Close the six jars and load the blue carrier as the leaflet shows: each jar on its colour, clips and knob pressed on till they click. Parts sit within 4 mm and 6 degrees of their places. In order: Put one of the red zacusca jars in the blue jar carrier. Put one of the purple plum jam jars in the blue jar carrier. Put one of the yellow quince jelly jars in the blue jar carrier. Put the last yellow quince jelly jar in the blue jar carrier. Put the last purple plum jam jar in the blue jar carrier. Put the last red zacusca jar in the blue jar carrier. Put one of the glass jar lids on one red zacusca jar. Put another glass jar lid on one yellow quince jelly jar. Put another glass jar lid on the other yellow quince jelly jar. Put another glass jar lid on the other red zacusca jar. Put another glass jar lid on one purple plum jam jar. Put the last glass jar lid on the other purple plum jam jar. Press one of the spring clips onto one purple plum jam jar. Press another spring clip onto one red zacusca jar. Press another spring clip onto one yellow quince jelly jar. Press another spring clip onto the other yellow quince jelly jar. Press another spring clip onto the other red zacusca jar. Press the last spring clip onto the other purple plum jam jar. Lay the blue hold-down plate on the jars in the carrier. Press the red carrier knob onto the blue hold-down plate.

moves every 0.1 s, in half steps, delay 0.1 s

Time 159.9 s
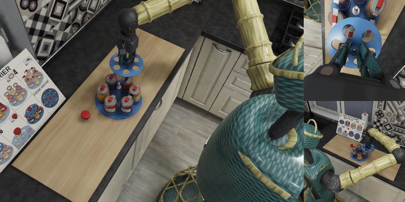C557 R499731451500600500413500550027e605650501

R474504408e437484467
R480518433e449496477
R488520460
R497510485
hold
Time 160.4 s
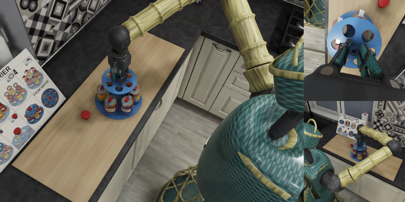C557 R493733430500600500413500550027e590646493

hold
hold
R498508499
R498520499
R500524500
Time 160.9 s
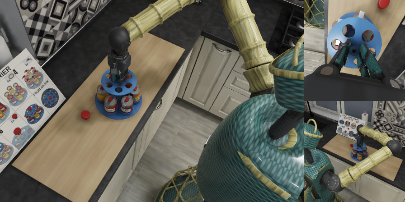C557 R493735430500600500413500550027e589647493

R501524498
R501524498e493516505
R500526500
R500522500
R501518498
